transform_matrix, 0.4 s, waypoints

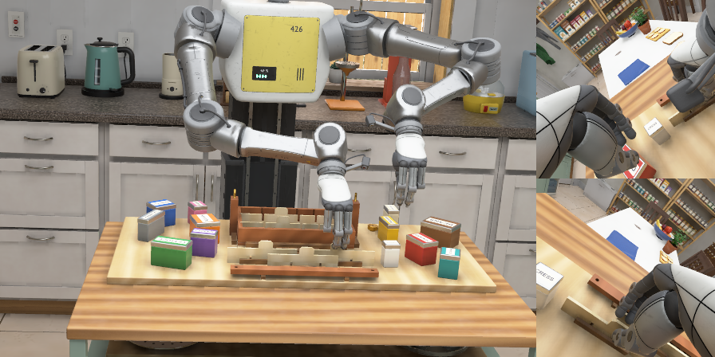R 754 28 76, 7 -1 -100, 99 -11 7, 15, tips 16 35 134, 25 66 135, 7 66 135, -11 43 71. L 701 188 161, 7 -1 -100, -99 13 -7, 15, tips 16 -35 134, 25 -66 135, 7 -66 135, -11 -43 71. Base. Camera 2474 -485 715, -94 19 -27, 18 98 5
right matrix: 0.110 0.992 0.065 0.754 0.994 -0.109 -0.012 0.028 -0.005 0.066 -0.998 0.076; gripper: 0.015; thumb: 0.016 0.035 0.134; index: 0.025 0.066 0.135; middle: 0.007 0.066 0.135; ring: -0.011 0.043 0.071
left matrix: -0.128 -0.989 0.069 0.701 -0.992 0.128 -0.008 0.188 -0.001 -0.070 -0.998 0.161; gripper: 0.015; thumb: 0.016 -0.035 0.134; index: 0.025 -0.066 0.135; middle: 0.007 -0.066 0.135; ring: -0.011 -0.043 0.071
base: 0.000 0.000 0.000

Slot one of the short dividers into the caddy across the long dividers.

right matrix: 0.109 0.992 0.065 0.755 0.994 -0.109 -0.012 0.027 -0.005 0.065 -0.998 0.070; gripper: 0.002; thumb: 0.017 0.042 0.134; index: 0.025 0.059 0.135; middle: 0.007 0.058 0.135
